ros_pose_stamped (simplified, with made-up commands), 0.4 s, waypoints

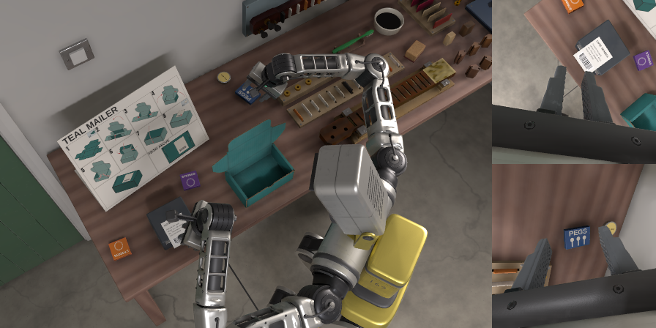R 512 -295 201, 42 1 -91, 91 0 42, 57. L 432 233 304, 46 10 -88, 21 -98 0, 20. Base. Camera 80 569 1638, 21 -39 -90, -88 -48 1
right_pose: {position: {x: 0.5116, y: -0.2952, z: 0.2008}, orientation: {x: 0.689, y: 0.692, z: 0.155, w: 0.151}}
right_gripper: {position: 0.0572}
left_pose: {position: {x: 0.4315, y: 0.2333, z: 0.3040}, orientation: {x: -0.965, y: -0.103, z: -0.240, w: 0.024}}
left_gripper: {position: 0.0202}
base: {forward: 0.0000, left: 0.0000, turn_left: 0.000}

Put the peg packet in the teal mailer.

right_pose: {position: {x: 0.5460, y: -0.3479, z: 0.1349}, orientation: {x: 0.389, y: 0.896, z: 0.063, w: 0.203}}
right_gripper: {position: 0.0712}
left_pose: {position: {x: 0.4315, y: 0.2333, z: 0.3042}, orientation: {x: -0.965, y: -0.103, z: -0.240, w: 0.025}}
base: {forward: 0.0001, left: 0.0000, turn_left: 0.000}
